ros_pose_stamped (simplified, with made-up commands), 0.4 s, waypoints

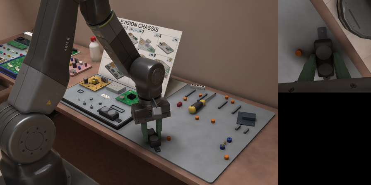R 418 -78 730, 0 0 -100, -86 51 0, 33. Base. Camera -167 -620 1355, 61 61 -50, 68 -73 -7
pose: {position: {x: 0.4181, y: -0.0784, z: 0.7298}, orientation: {x: 0.493, y: -0.870, z: 0.000, w: 0.001}}
gripper: {position: 0.0327}
base: {forward: 0.0000, left: 0.0000, turn_left: 0.000}

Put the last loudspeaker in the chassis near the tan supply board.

pose: {position: {x: 0.4188, y: -0.0773, z: 0.7440}, orientation: {x: 0.493, y: -0.870, z: -0.001, w: 0.001}}
gripper: {position: 0.0265}
base: {forward: -0.0001, left: 0.0001, turn_left: 0.000}
